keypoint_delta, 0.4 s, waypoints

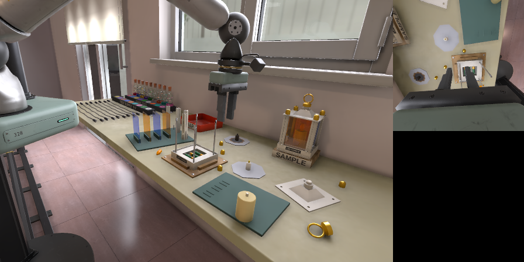R 90 154 580, 0 100 0, -73 0 -68, 30. Base. Camera 1052, 2 33 94, 100 -5 0

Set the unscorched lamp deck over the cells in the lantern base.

R568535479501500500501500500 B500500500
